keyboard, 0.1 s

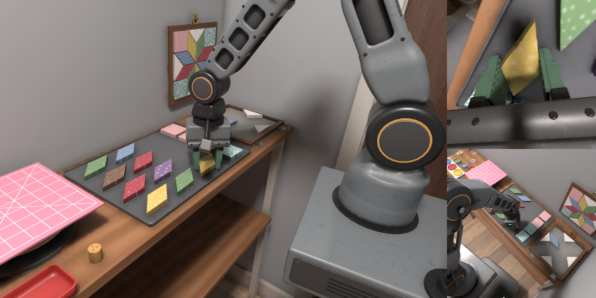R -11 386 654, 1 100 0, -98 1 -18, 39. Camera 409, 4 47 88, 100 -7 0

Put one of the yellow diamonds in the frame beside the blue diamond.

> r7 w1 q1 x3
